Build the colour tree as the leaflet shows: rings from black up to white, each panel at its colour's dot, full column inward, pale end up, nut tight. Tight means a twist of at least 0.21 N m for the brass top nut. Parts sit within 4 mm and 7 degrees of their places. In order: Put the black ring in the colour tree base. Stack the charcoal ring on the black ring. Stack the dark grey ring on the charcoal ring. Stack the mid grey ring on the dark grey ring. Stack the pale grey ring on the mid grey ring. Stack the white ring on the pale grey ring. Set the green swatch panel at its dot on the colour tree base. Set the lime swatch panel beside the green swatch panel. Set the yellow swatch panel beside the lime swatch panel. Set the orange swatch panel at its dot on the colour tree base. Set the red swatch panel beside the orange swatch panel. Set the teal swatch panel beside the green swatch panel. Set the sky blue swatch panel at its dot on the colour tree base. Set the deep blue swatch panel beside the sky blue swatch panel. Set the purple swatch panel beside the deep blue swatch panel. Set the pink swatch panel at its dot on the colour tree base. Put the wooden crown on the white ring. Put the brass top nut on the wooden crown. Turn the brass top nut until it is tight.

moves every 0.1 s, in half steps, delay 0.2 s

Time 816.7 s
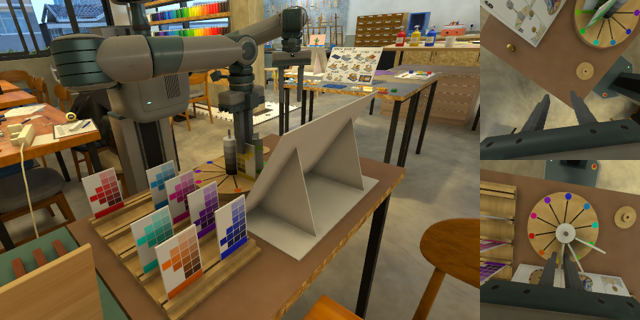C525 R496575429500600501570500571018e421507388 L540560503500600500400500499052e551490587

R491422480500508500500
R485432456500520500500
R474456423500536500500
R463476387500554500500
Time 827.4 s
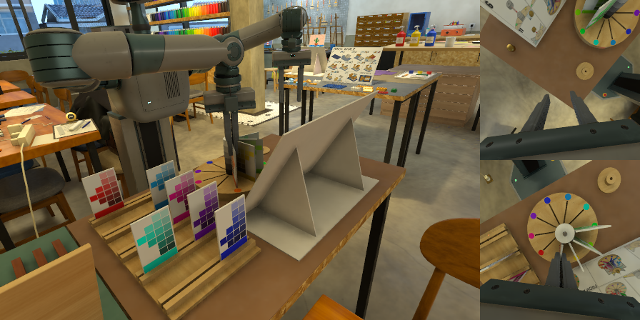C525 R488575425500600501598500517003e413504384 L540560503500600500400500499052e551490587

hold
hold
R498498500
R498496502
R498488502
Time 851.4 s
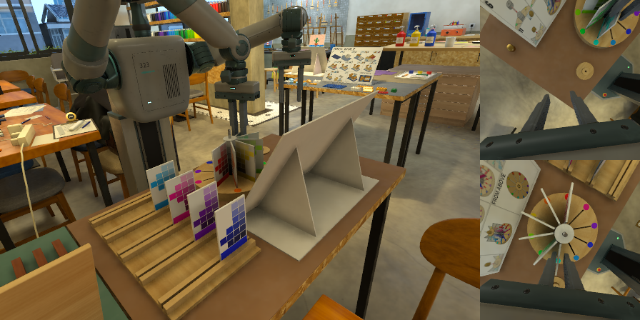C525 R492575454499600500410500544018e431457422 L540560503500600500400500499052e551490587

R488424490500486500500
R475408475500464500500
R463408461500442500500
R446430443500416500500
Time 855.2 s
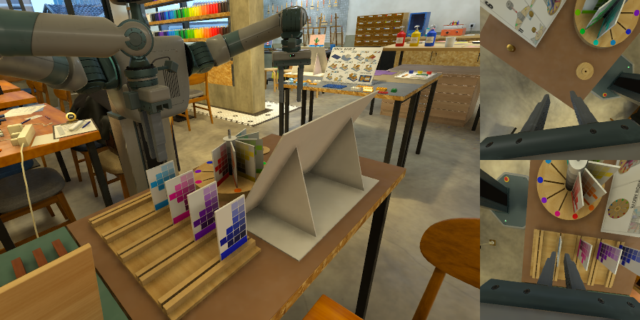C525 R443566401501600500571499430021e362490378 L540560503500600500400500499052e551490587

R498542502
R498538502
R498528502
R498518500
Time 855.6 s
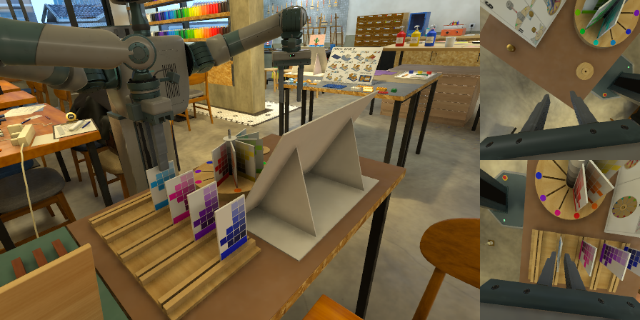C525 R443573401500600500571499430021e362492377 L540560503500600500400500499052e551490587

hold
hold
R498500502
R498500502500500500479
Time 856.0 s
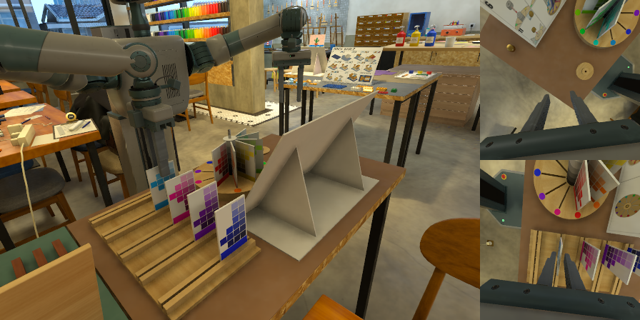C525 R443576401501600500571499430021e363494377 L540560503500600500400500499052e551490587

hold
hold
hold
hold
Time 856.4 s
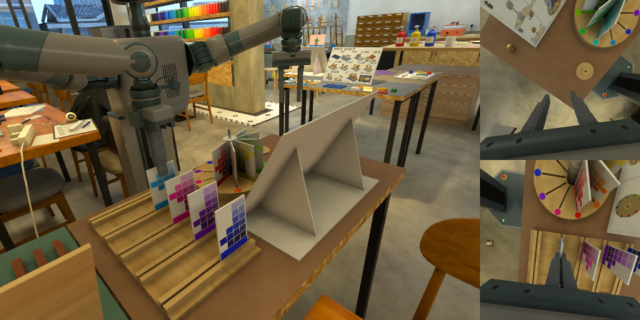C525 R443576401500600500571500430003e363494377 L540560503500600500400500499052e551490587

R498498500500500500500
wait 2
R498492502
R500478502
R500448504500502500500
R502414506500506500500
R512380518500520500500e511438520
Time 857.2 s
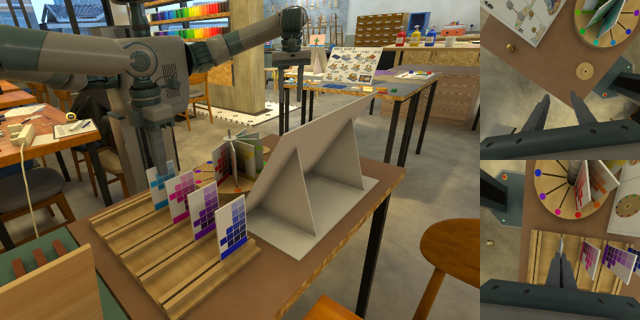C525 R443575401500600500571500430003e363494377 L540560503500600500400500499052e551490587

R523358535500538500500e525418527
R542344561500566500500e551396539
R554344581500590500500e569384552
R567364598500610500500e586378564
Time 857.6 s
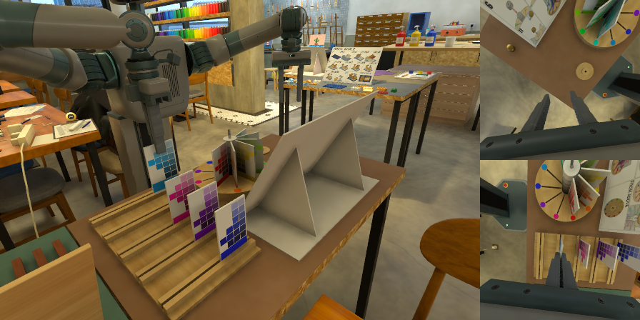C525 R445558404501600500564500423003e363485379 L540560503500600500400500499052e551490587

R573390608500622500500e592382573
R577426614500628500500e598392579
R579458616500632500500e598404585
R579482616500632498500e601414591
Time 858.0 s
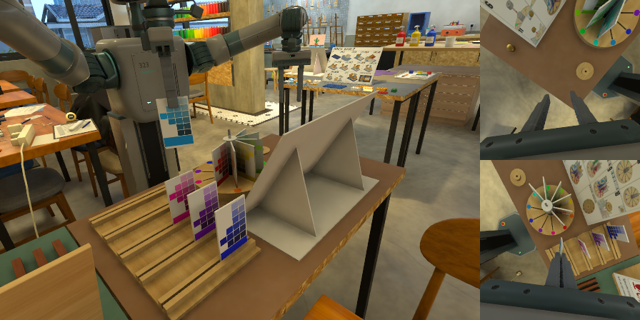C525 R455535418500600500513500401003e375466389 L540560503500600500400500499052e551490587

R577494616500630498500e599420599
R573498616500626498500e593426605
R569500610500620498500e587434610
R559506594500606498500e575448600
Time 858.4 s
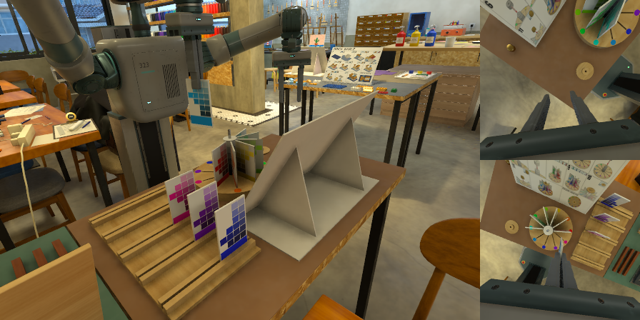C525 R469530437499600499443499418003e392450404 L540560503500600500400500499052e551490587

R548518575500586498500e564464582
R531548551500560498500e555488552
R519580529500536498500e555508526
R508612514502518498500e556526506
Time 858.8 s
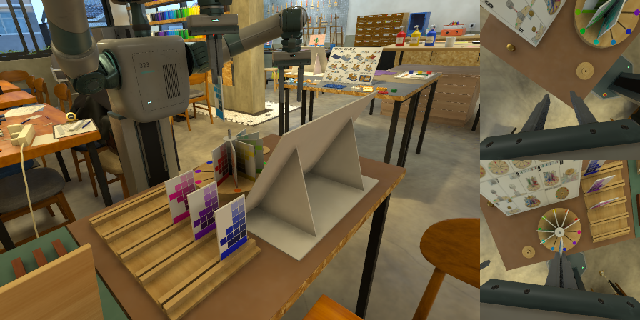C525 R480531453499600499406499467003e405440421 L540560504500600500400500499052e551490587

R502632502e560538494
R500634494e560544490
R498624492500500500500e558546488
R498598494
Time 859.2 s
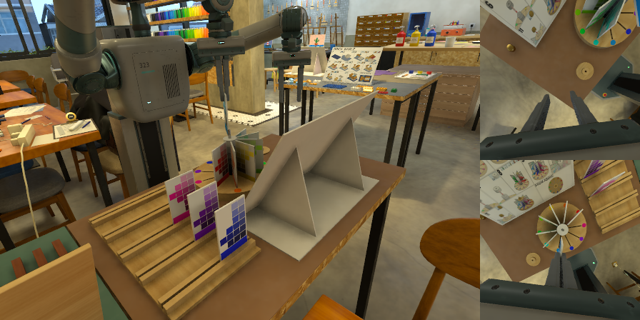C525 R483548457500600500401500483003e414442424 L540560503500600500400500499052e551490587

R496574498
R496546498
R496526500
hold
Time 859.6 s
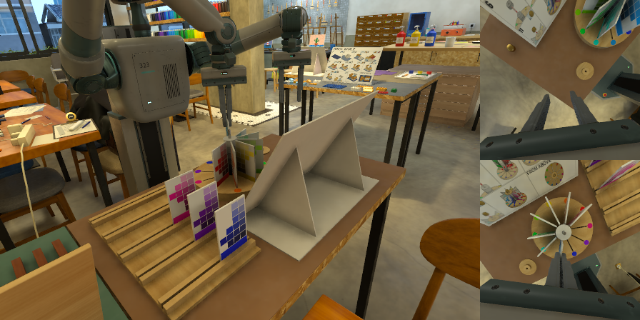C525 R483566456499600500401499483003e422449423 L540560503500600500400500499052e551490587

hold
hold
hold
hold
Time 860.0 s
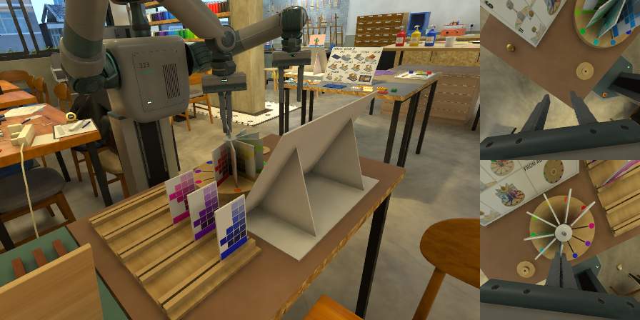C525 R483569456499600500401499483003e424450423 L540560503500600500400500499052e551490587

hold
R496498498
hold
hold
R496498500
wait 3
R498502502
R498506502
R498508502500502500500
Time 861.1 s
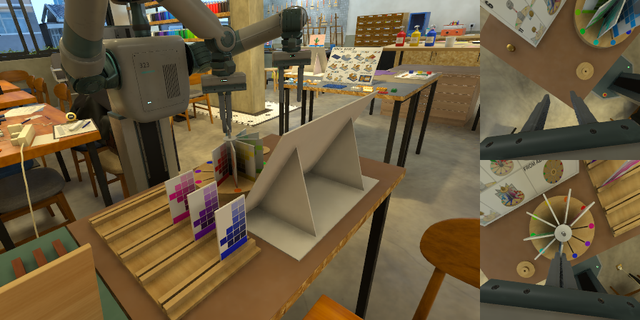C525 R482569456499600500401499483003e423450423 L540560503500600500400500499052e551490587

R498510500
R498510500
R498512500
R496512500
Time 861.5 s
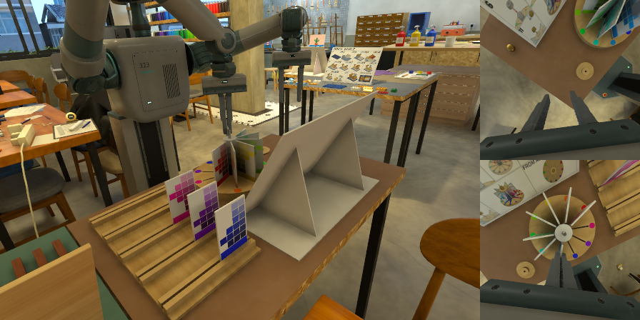C525 R483571456499600500401499484003e424450423 L540560503500600500400500499052e551490587

R496512500
R496512500
R498510500
R498510500
